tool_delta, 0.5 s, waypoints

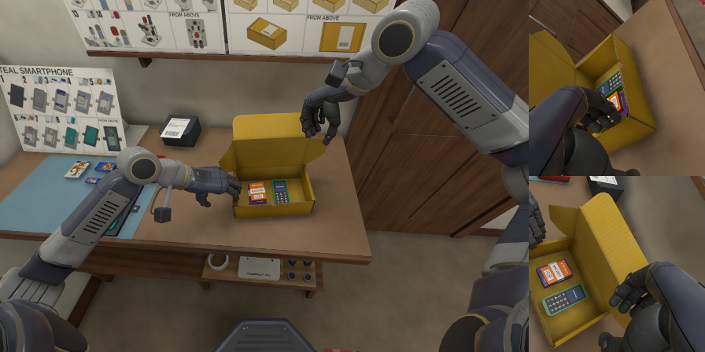R 123 322 392, 6 99 -15, -61 16 78, 32, tips 15 23 124, 21 70 125, 4 70 126, -13 71 122, -28 73 109. L -121 506 336, 6 98 16, -97 9 -23, 61, tips 15 -9 124, 21 -85 125, 3 -85 124, -12 -85 122, -27 -87 110. Base. Head 0 50. Camera 587, 0 77 64, 100 0 0

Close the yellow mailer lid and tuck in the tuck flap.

R501593448499519538501t500500500i500500500m500500499r500500500l500500500 L501506516498501500499t500500500i501501501m501501503r500500500l500500500 B500500500
